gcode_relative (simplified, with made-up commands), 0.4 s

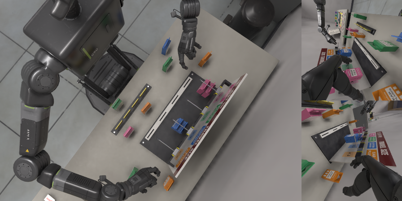R 533 -323 224, 62 0 -78, -2 100 -2, 70, tips 15 4 124, 24 90 126, 6 89 125, -10 40 66, -22 39 60. L 358 241 202, 66 0 -75, 0 100 0, 96, tips 15 12 123, 24 -106 124, 7 -107 125, -10 -40 65, -21 -39 59. Base. Camera 408 -158 1302, -8 11 -99, 81 59 0

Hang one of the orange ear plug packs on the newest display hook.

T1 G91 G1 X69.7 Y17.3 Z-48.3 A1.3 B-0.8 C0.9 S70.3
T2 G91 G1 X0.7 Y-0.1 Z-0.2
